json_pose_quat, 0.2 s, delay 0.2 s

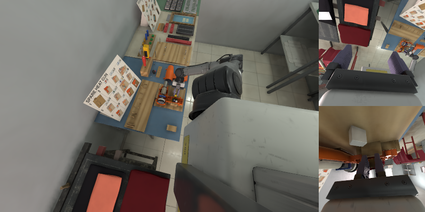R 105 -495 918, 4 64 -77, -100 6 0, 17. L 454 118 1521, 0 0 -100, 0 -100 0, 94. Base. Head -80 69. Camera 170 -55 1710, 6 -36 -93, -98 -17 0
{"right": {"position": [0.105, -0.495, 0.918], "rotation": [0.247, -0.645, 0.684, 0.234], "gripper": 0.017}, "left": {"position": [0.454, 0.118, 1.521], "rotation": [0.000, -1.000, 0.000, 0.000], "gripper": 0.094}, "base": [0.000, 0.000, 0.000], "head": [-1.396, 1.198]}

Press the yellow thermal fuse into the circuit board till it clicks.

{"right": {"position": [0.105, -0.495, 0.912], "rotation": [0.249, -0.644, 0.683, 0.238], "gripper": 0.000}, "head": [-1.394, 1.198]}
